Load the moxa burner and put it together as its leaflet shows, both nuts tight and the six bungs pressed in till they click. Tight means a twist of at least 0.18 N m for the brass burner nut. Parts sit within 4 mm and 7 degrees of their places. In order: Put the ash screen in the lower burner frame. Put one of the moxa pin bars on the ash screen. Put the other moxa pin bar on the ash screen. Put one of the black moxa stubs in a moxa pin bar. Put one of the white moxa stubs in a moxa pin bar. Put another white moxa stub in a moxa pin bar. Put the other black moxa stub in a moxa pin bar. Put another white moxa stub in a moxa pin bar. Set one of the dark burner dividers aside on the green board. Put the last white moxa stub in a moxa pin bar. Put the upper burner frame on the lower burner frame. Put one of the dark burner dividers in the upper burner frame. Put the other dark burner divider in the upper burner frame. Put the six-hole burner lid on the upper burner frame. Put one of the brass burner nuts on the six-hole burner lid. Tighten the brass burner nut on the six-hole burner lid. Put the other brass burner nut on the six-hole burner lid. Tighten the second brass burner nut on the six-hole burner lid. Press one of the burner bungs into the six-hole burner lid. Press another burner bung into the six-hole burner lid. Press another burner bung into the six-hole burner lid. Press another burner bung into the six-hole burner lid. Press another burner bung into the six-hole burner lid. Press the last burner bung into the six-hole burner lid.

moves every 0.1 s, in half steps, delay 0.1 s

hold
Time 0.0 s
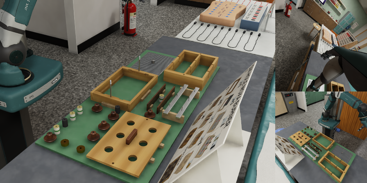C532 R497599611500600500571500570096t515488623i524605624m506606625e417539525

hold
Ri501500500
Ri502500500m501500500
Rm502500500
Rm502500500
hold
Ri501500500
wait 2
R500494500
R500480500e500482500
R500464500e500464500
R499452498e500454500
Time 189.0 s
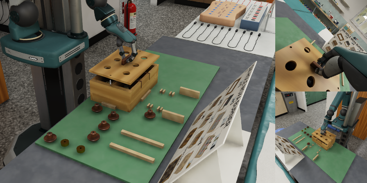C532 R493625513501600499589499454006t516538624i524559625m507559625e403519555

hold
hold
hold
R501504502499500498500
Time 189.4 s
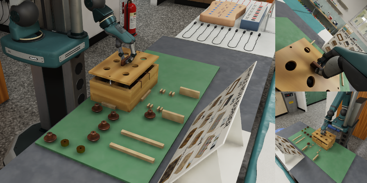C532 R492626513502600498589497454006t516538624i524559625m507559625e403519556

R501510502
R501514502
R500514500
R500512500
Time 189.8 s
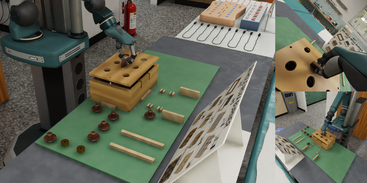C532 R492628513503600498589497454006t516538624i524559625m507559625e404519555

R498512501
hold
hold
R500498500
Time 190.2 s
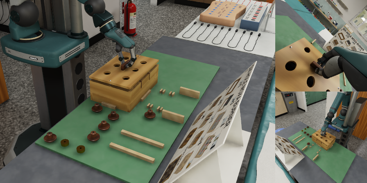C532 R492631513503600498589497454006t516538624i524559625m507559625e406520554

hold
R500500500
R500508500
R500516500
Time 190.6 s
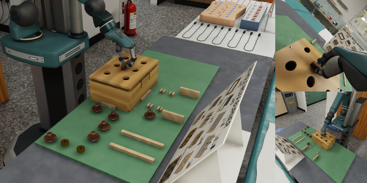C532 R492631513503600498589497454006t516538624i524559625m507559625e406520554

R500514500
R498508501t502518493i498490496m499490495
Rt501506498i499497499m499496499
Rt500499500i500501500m500501500
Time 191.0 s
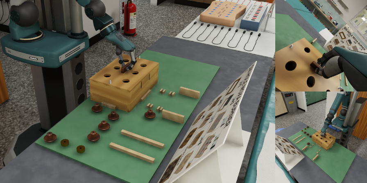C532 R492634513503600498589497454006t516538624i524559625m507559625e408520553

Rt500497500i500503500m500503500
Rt500495500i500505500m500505500
Rt500491500i500507500m500506500
Rt500493500i500505500m500504500
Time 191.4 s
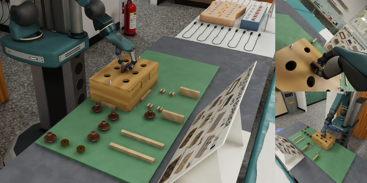C532 R492634513503600498589497454013t516535624i524562625m507562625e408520553

Ri500501500m500501500
R500498500t500494500i500504500m499505500
R499482498t500494500i499505500m499506500
R496468493500502500500
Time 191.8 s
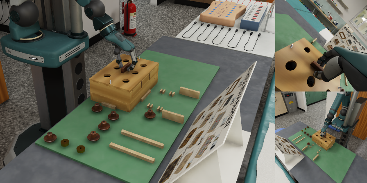C532 R492634513503600498589497454025t516527624i524567625m507567625e408520553

R487474474500508500500m500502500
R476488455500512500500
R465498431500518500500
R455500415501524502500
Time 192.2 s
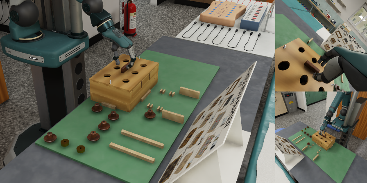C532 R490629508503600498586497449034t515523624i523572625m506572625e404519554

R448500404501526502500
R447500400501524502500
R446500398501524502500
R444500399501524502500
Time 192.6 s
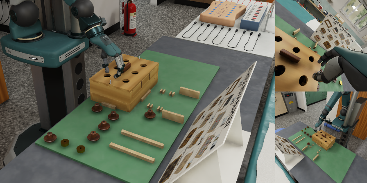C532 R480629489502600499576498435034t515522624i523572625m506572625e403520549

R444500399498524501500
R444500397498524501500
R444500397501522502500
R444502399501522502500
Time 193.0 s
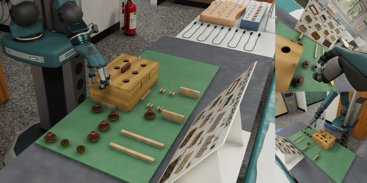C532 R469629468501600499563498422034t515522624i523572625m506572625e403522542

R443506401500520500500
R443512401498520501500
R445524403500518500500
R449540410501516502500
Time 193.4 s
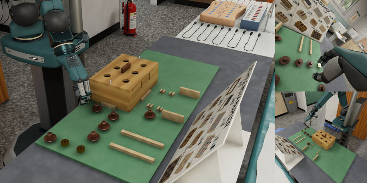C532 R458630448501600500550500414034t515522624i523572625m506572625e404525532

R457562424500512500500
R466576443498510501500
R479570466
R488556487498502501500
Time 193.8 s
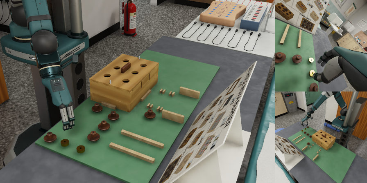C532 R450642432500600501541501409034t515522624i523572625m506572625e406533518

R495530497
hold
hold
hold
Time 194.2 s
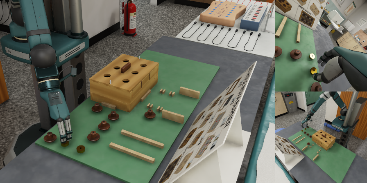C532 R448650430500600500541500409034t515522624i523572625m506572625e407537514

R500522500
R501542502
R501542502
R500528500
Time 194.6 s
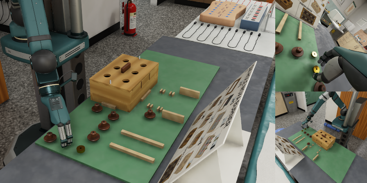C532 R448655430500600500541500409034t515522624i523572625m506572625e408539512

R500514500
R500504500
hold
Rt500505500i500496500m500495500
hold
